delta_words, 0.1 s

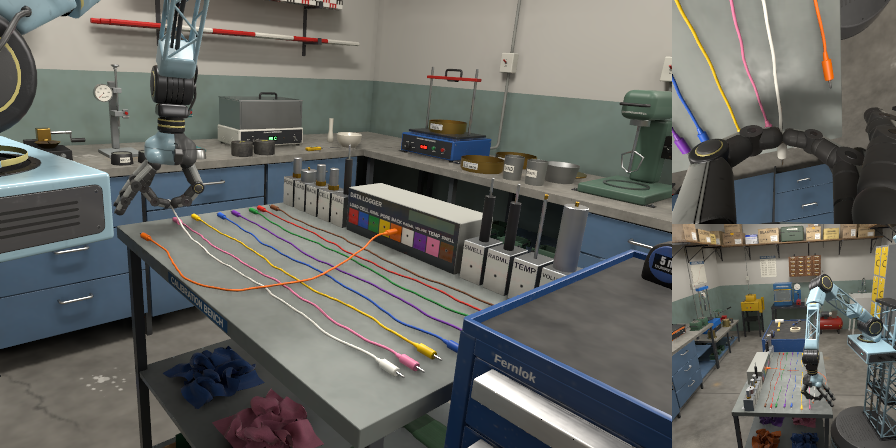R -374 341 1178, -5 100 -2, -91 -6 -40, 0, tips 0 -14 158, 30 109 169, 0 8 160, -30 109 169. Base. Camera 1242, 2 29 96, 100 -6 0

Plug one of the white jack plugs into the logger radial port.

R right 35 up 18 away 28 tipnear 1 cw 10 tipleft 1t500502499i500503498m500498499r500501499 B500500500
